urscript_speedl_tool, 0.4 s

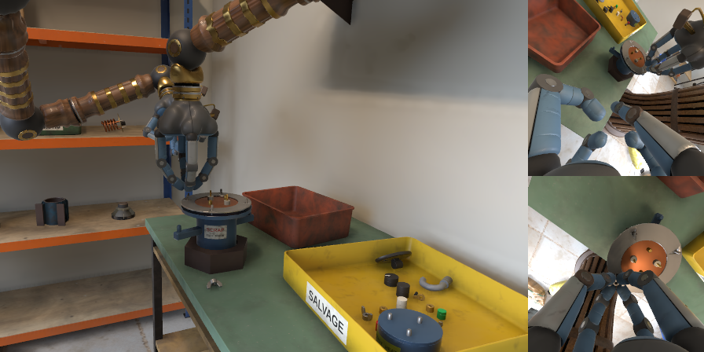R -160 222 889, 0 100 0, 33 0 -94, 10, tips 0 -15 178, 14 0 178, 0 15 177, -14 0 177. L -214 182 1138, 35 65 -68, 29 -76 -58, 14, tips 0 0 178, 34 0 132, 0 -34 132, -34 0 132. Base. Camera 401, 1 22 98, 100 -4 0

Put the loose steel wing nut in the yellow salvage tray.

speedl(in_tool([0.000, 0.000, 0.000, 0.00, 0.00, 0.00]), a=5) # right
rq_move(247) # right
set_thumb([0.000, 0.000, 0.000]) # right
set_index([0.000, 0.000, 0.000]) # right
set_middle([0.000, 0.004, 0.004]) # right
set_ring([-0.003, 0.002, 0.002]) # right
speedl(in_tool([0.000, 0.000, 0.000, 0.00, 0.00, 0.00]), a=5) # left
rq_move(237) # left
set_thumb([0.000, 0.000, 0.000]) # left
set_index([0.000, 0.000, 0.000]) # left
set_middle([0.000, 0.000, 0.000]) # left
set_ring([0.000, 0.000, 0.000]) # left
set_base([0.000, 0.000, 0.000])
